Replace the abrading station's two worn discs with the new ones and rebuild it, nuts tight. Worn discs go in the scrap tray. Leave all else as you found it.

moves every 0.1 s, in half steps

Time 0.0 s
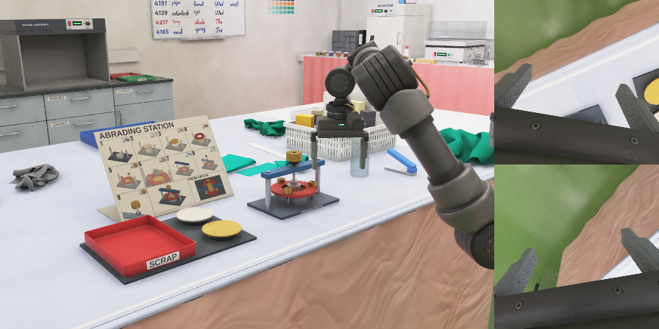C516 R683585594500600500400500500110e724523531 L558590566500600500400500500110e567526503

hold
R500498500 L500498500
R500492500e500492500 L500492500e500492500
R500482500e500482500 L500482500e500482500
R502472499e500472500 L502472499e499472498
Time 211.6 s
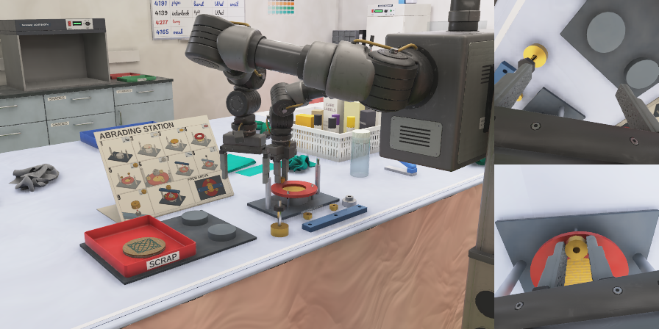C516 R528630664500600500576500565027e582542636 L498606593500600500407500537110e482509540

R501500502500628500500e502498503
R501500502500626500500e500498503
R501500502500624500500e502502499
R501500502500624500500e499502498
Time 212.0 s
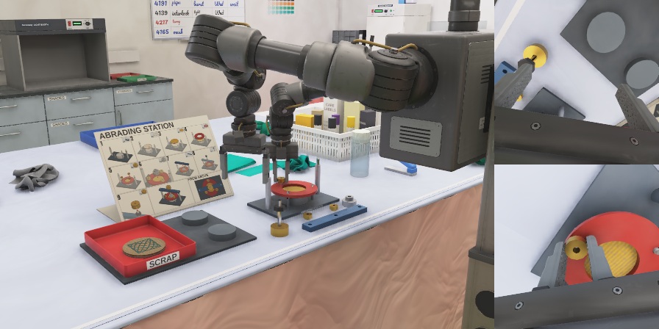C516 R528630664500600500599500484027e582542636 L498606593500600500407500537110e482509540

R501500502500626500500e500502500
R503500500500626500500e500500503
R503500500500626500500e500500503
R503500500500628500500e501500502
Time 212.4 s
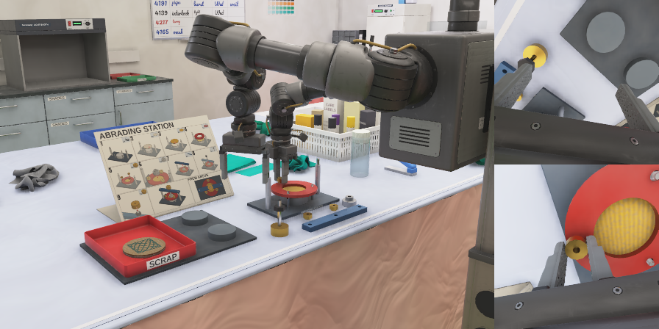C516 R527630664500600500551500414027e582542636 L498606593500600500407500537110e482509540

R503500500500626500500e500502500
R503500500500624500500e500502500
R503500500500626500500e502496506
R503500500500626500500e502496506
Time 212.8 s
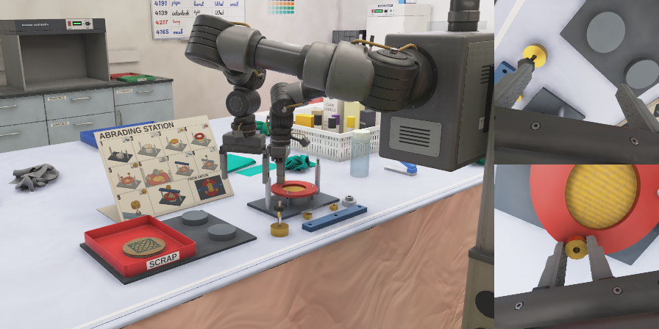C516 R527630664500600500478500403027e582542636 L498606593500600500407500537110e482509540

R503500500500626500500e502502499
R503500500500600500500e499502498
R503500500500556500500
R503500500500516500510
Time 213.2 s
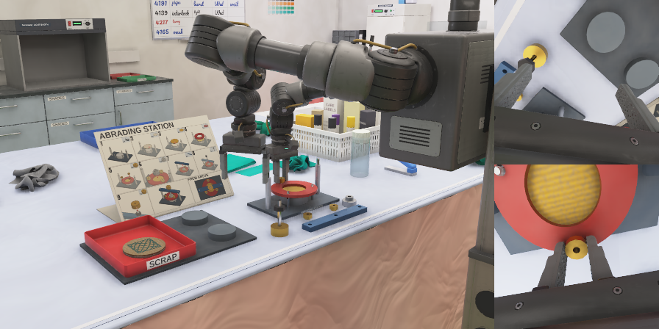C516 R527630665500600500422500437027e582542636 L498606593500600500407500537110e482509541

hold
hold
R502500499
R500500497500474500500
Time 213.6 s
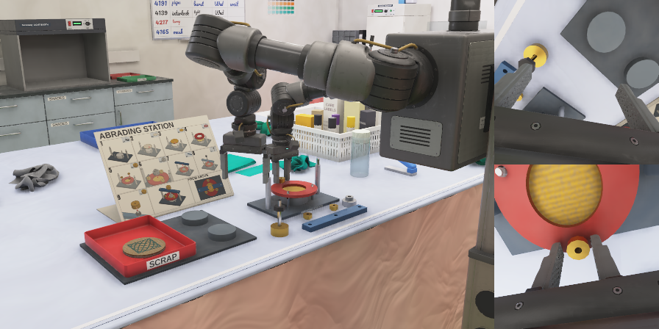C516 R528630665500600500422500437037e582542636 L498606593500600500407500537110e482509541

R499500498500428500500
R498498501500392500500
R501498502500378500500
R503500500500378500500e506480515
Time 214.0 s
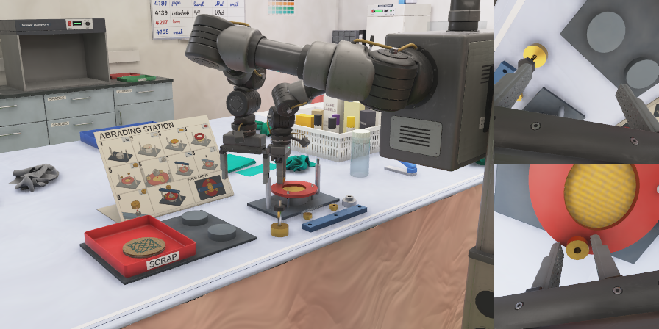C516 R528630665500600500484500401037e583538640 L498606593500600500407500537110e482509541

R502500499500378500500e502492506
R499500498500376500500e497498500
R500498500500376500500e497498500
R502500499500376500500e497500500
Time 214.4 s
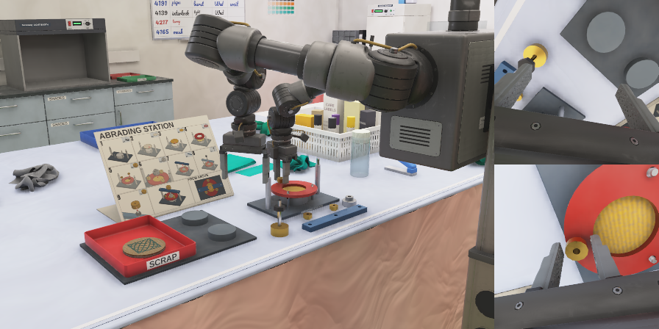C516 R528630664500600500564500423037e583536640 L498606593500600500407500537110e482509541

R500500500500378500500e498502497
R500500500500378500500e498502497
R500500500500376500500e499502498
R500498500500376500500e499500498
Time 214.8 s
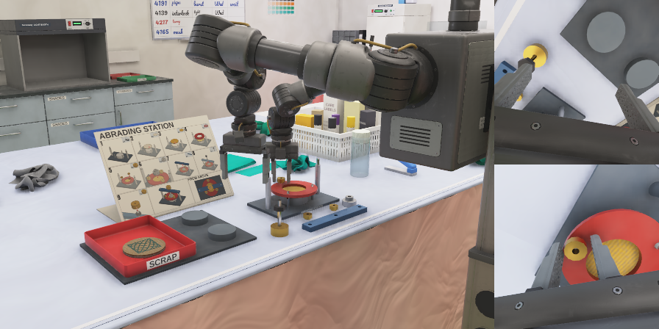C516 R528630664500600500600500497037e583537640 L498606593500600500407500537110e482509541

R500500500500376500500e499500498
R500500500500376500500e499500498
R500500500500378500500e502500499
R500498500500378500500e500498500
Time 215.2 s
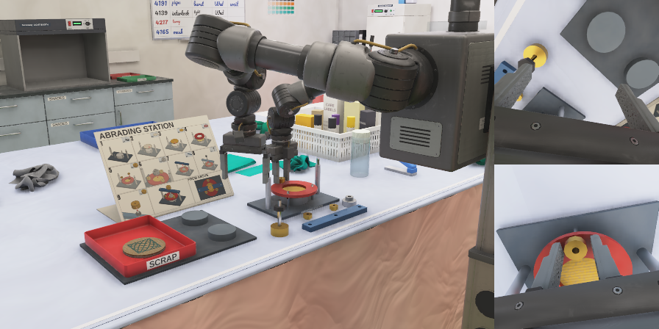C516 R528630664501600500575500566037e583537640 L498606593500600500407500537110e482509540

R500500500500376500500e502500499
R500500500500376500500e502502499
R500500500500376500500e500500500
R500500500500378500500e501498502
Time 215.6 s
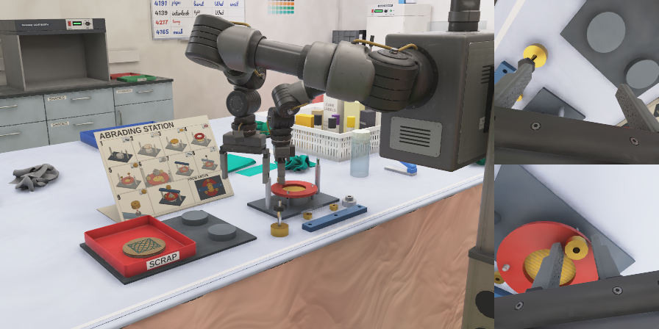C516 R528630664501600500498500600037e583537640 L498606593500600500407500537110e482509540

R501500502500378500500e504500502
R503500500500402500500e500504503
R500500500500448500500
hold
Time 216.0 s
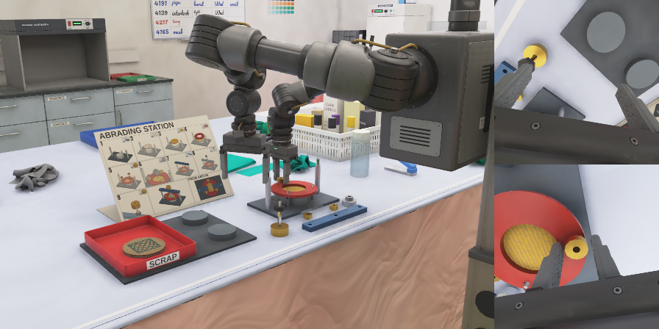C516 R528630665500600501438499579037e583537640 L498606593500600500407500537110e482509540

hold
hold
R502500499500500500478
hold
hold
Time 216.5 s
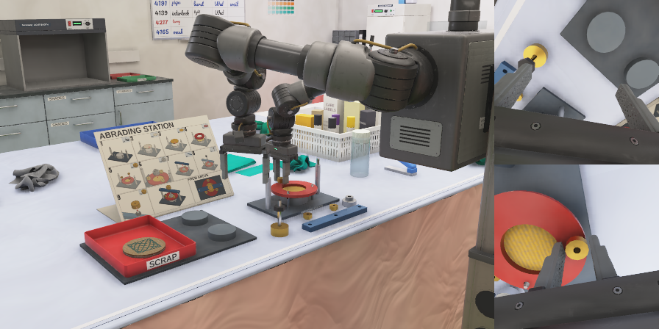C516 R528630664500600501437500578032e583537640 L498606593500600500407500537110e482509540

hold
R502498499500508500500
R500498500498550501500
R500498500498596501500
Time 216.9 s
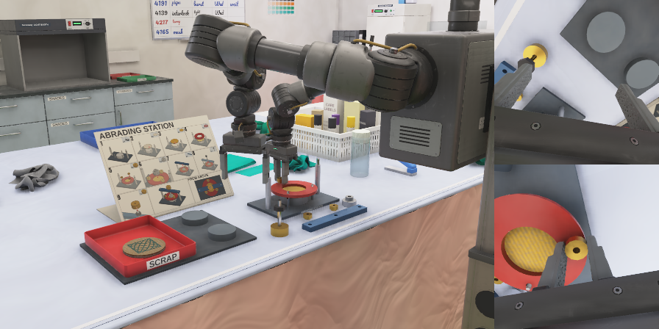C516 R528630665500600501441499581027e583538640 L498606593500600500407500537110e482509540

R500498500498622501500
R500498500498628501500e495520484
R500498500500628500500e497506492
R500498500500628500500e499502496
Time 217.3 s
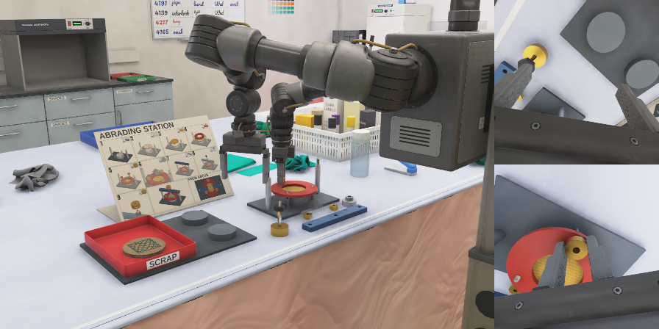C516 R528630664500600500520500598027e582542636 L498606593500600500407500537110e482509540

R501498502500628500500e500500500
R501498502500628500500e501498502
R501498502500630500500e501498502
R501498502500630500500e499500498
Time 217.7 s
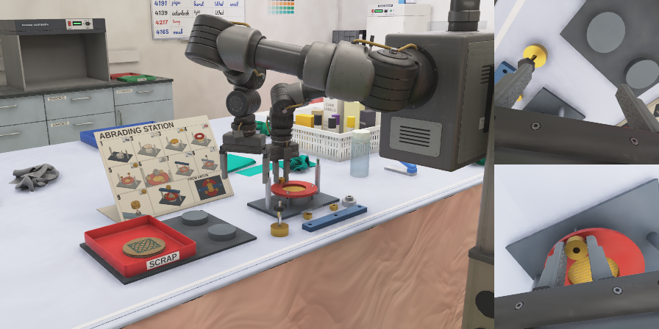C516 R528630664500600500594500535027e582542636 L498605593500600500407500537110e482509540

R501498502500628500500e500500500
R501498502500628500500e500500500
R501498502500626500500e501498502
R502498503500628500500e501498502
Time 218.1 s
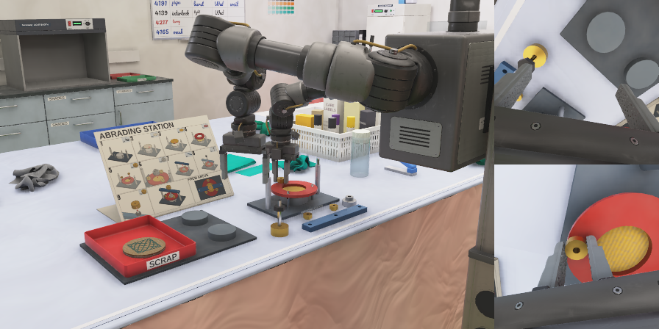C516 R527630664500600500586500449027e582542636 L498606593500600500407500537110e482509540

R504498502500628500500e499502498
R504498502502630499500e500498500
R504498502502628499500e500498500
R503498500500628500500e501496504
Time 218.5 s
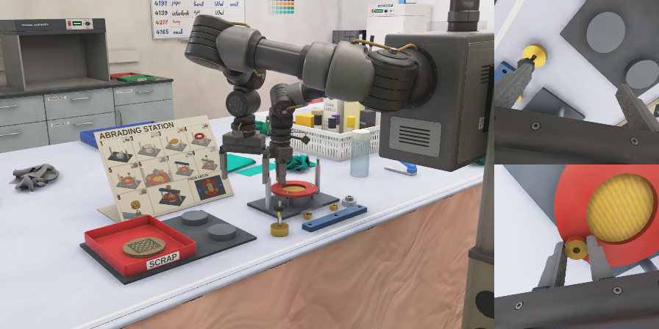C516 R527630664500600500514500401027e581542635 L498606593500600500407500537110e482509540

R503498500500628500500e501498502
R503498500500622500500e501498502
R504498499500580500500
R504498499500532500510e500500503
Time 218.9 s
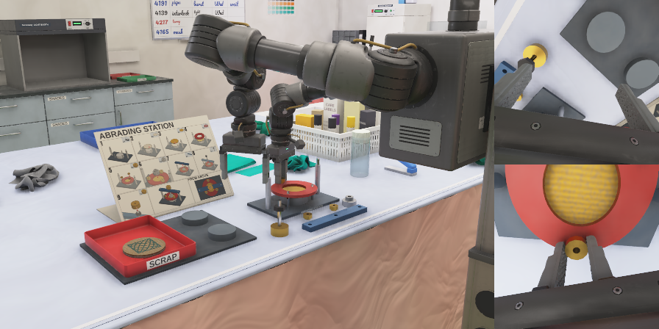C516 R527630665500600500441500419027e582542636 L498606593500600500407500537110e482509541

hold
hold
hold
R500502500500492500500
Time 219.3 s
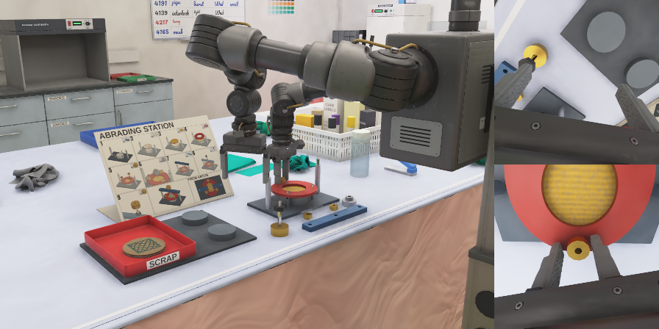C516 R528630665500600500439500421037e582542636 L498605593499600500407500537110e482509541

R497502500500452500500e505484514
R500500500500408500500
R503498500500382500500
R503500500500378500500e505482514
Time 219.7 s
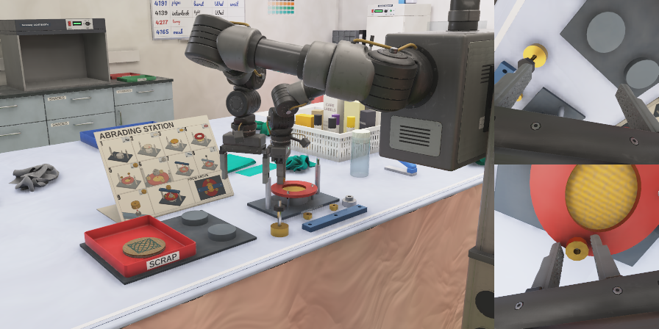C516 R528630665500600500487500401037e583537640 L498606593500600500407500537110e482509541

R500500500500378500500e500494503
R497500500500378500500e496502498
R499498498500378500500e497502500
R500500500500376500500e498500501
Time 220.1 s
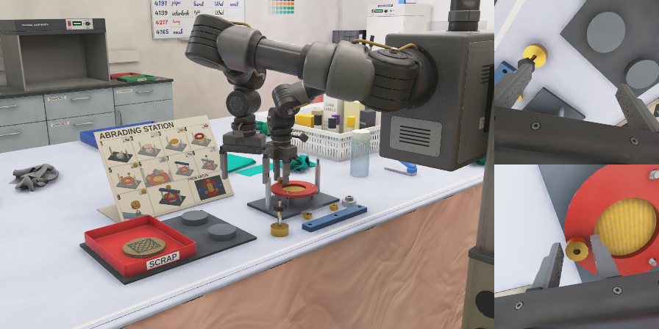C516 R528630664500600500566500425037e583537640 L498606593500600500407500537110e482509540

R501498502500376500500e501498502
R501500502500376500500e500500500
R500500500500378500500e503500500
R499500498500376500500e503498500
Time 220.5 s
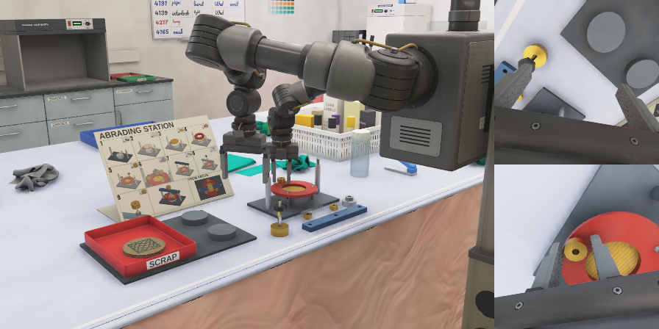C516 R528630665500600500600500490037e583537640 L498605593500600500407500537110e482509540

R499498498500378500500e500498500
R500498500500376500500e503498500
R500500500500378500500e502502499
R500500500500378500500e502502499
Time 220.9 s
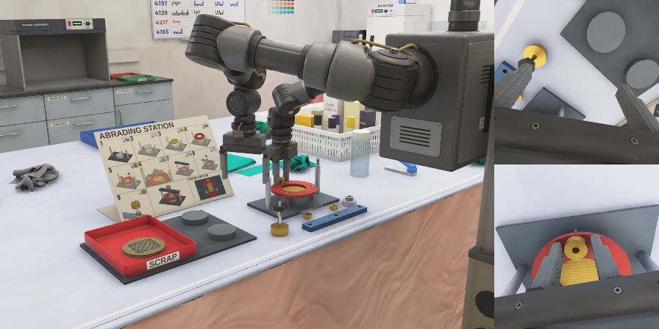C516 R528630665500600500565500576037e583537640 L498606593500600500407500537110e482509540

R500500500500378500500e503500500
R500500500500376500500e503500500
R500500500498378501500e500500503
R502500499498378501500e501500504
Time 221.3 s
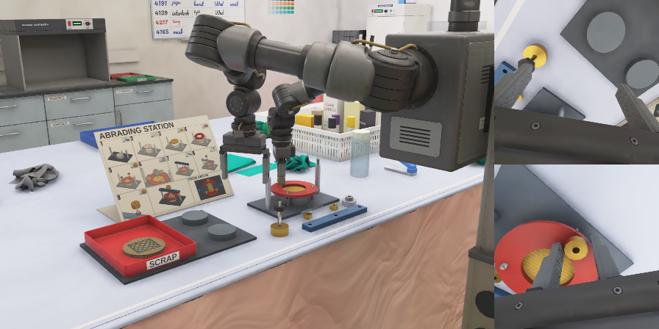C516 R528630665500600500495500600037e583537640 L498606593500600500407500537110e482509540

R503500500500378500500e501500502
R502500499500384500500e497500500
R500500500500422500500
hold
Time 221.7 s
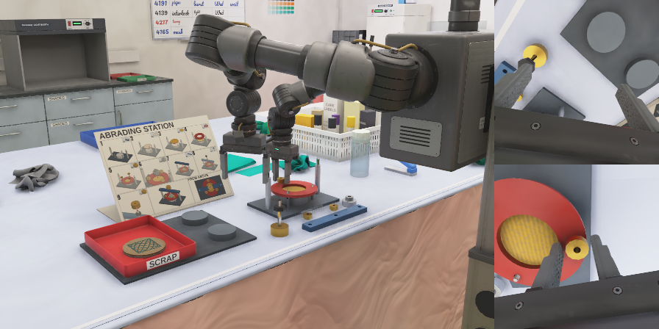C516 R528630664500600500425500566037e583536640 L498606593500600500407500537110e482509540

hold
hold
R500498500500500500478
hold
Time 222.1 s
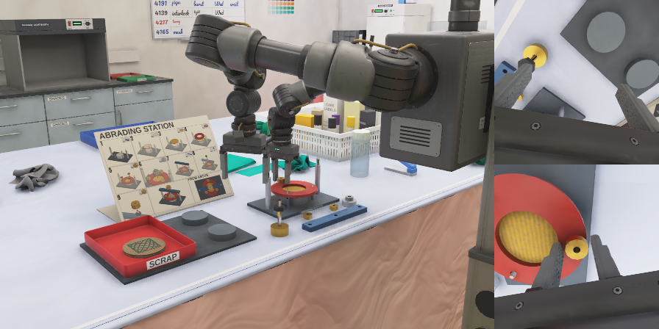C516 R528630665500600500420500561031e583536641 L498606593500600500407500537110e482509540

hold
R502500499
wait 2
R502500499500526500500
R502500499500570500500
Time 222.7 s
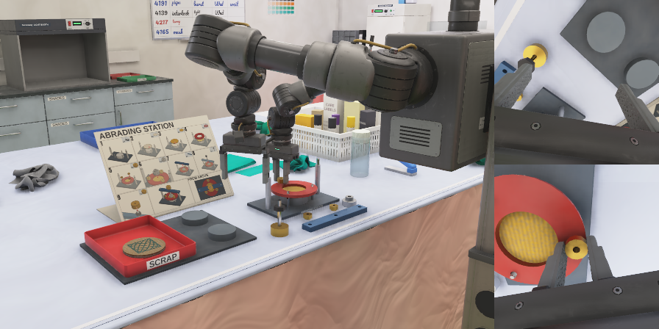C516 R528630665500600500421500561027e583536641 L498606593500600500407500537110e482509540

R500500500500604500500e491536474
R500500500500616500500
R500500500500618500500e492522479
R500500500500620500500e496506495
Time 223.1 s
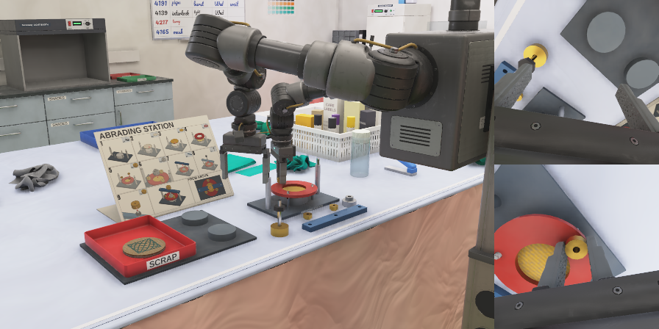C516 R528630664500600500490500599027e582542636 L498606593500600500407500537110e482509541

R500500500500618500500e500500500
R500500500500618500500e498502497
R501500502500620500500e499502498
R501500502500618500500e498500501
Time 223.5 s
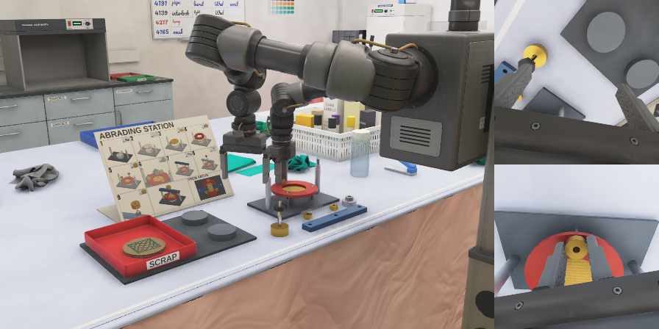C516 R528630664500600500566500575027e582542636 L498606593500600500407500537110e482509540

R501500502500618500500e501498502
R501500502500620500500e501498502
R501502502500620500500e500500500
R501502502500620500500e499502498
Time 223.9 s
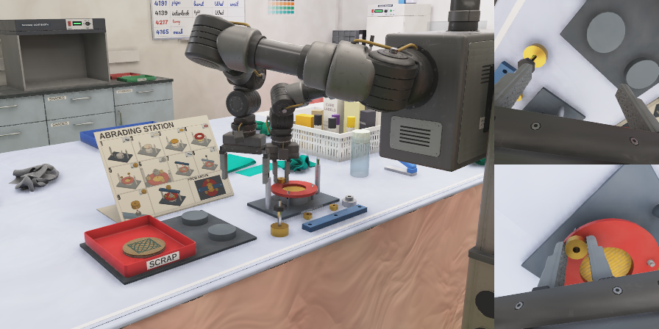C516 R528630664500600500600500502027e582542636 L498606593500600500407500537110e482509540

R501502502500618500500e500500500
R502502503500618500500e501500502
R504502502500620500500e502500503
R504502502500620500500e501502502
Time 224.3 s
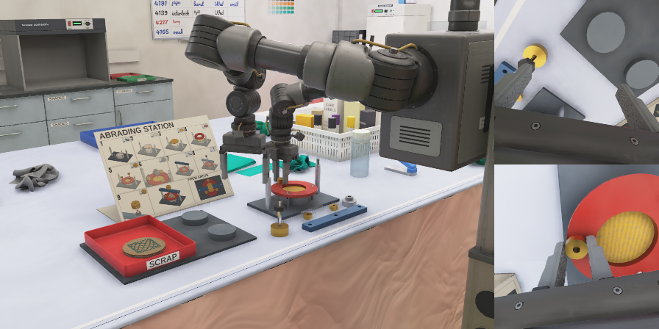C516 R527630664500600500570500428027e581542636 L498606593500600500407500537110e482509540

R504502502500618500500e502500503
R504502502500618500500e500502500
R503502500500618500500e501500502
R503502500500620500500e500502500
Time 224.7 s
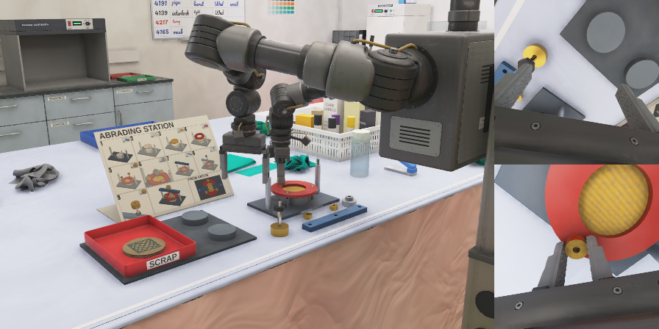C516 R527630664500600500495500400027e581542636 L498606593500600500407500537110e482509540

R504502499500620500500e502500503
R504502499500618500500e500506497
R504502499500592500500e500506497
R504502499499550498500
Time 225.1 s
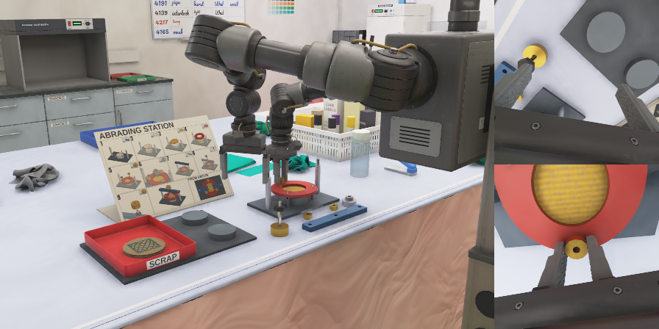C516 R527630665500600500431500428027e581543635 L498606593500600500407500537110e482509541

hold
hold
R504500499500500500500
hold
